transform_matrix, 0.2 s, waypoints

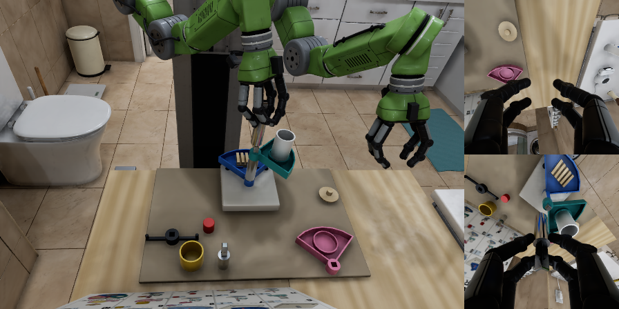R 454 113 1096, 28 21 -94, -67 74 -3, 20, tips 18 -18 146, 18 18 146, -18 6 142, -18 -6 142. L 520 393 1049, 31 13 -94, 8 98 17, 35, tips 18 26 147, 18 -25 147, -18 -25 146, -18 25 146. Base. Camera 985 -21 1497, -72 9 -68, 6 100 7
right matrix: -0.692 -0.666 0.278 0.454 -0.633 0.745 0.210 0.113 -0.347 -0.030 -0.937 1.096; gripper: 0.020; thumb: 0.018 -0.018 0.146; index: 0.018 0.018 0.146; middle: -0.018 0.006 0.142; ring: -0.018 -0.006 0.142
left matrix: -0.946 0.078 0.314 0.520 0.125 0.983 0.134 0.393 -0.299 0.166 -0.940 1.049; gripper: 0.035; thumb: 0.018 0.026 0.147; index: 0.018 -0.025 0.147; middle: -0.018 -0.025 0.146; ring: -0.018 0.025 0.146
base: 0.000 0.000 0.000

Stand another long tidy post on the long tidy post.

right matrix: -0.668 -0.694 0.267 0.446 -0.658 0.719 0.223 0.128 -0.346 -0.027 -0.938 1.089; gripper: 0.005; thumb: 0.018 -0.001 0.139; index: 0.018 -0.006 0.136; middle: -0.018 -0.005 0.137; ring: -0.018 0.005 0.137
left matrix: -0.946 0.078 0.314 0.520 0.126 0.983 0.134 0.393 -0.299 0.166 -0.940 1.049; thumb: 0.018 0.026 0.146; index: 0.018 -0.026 0.146
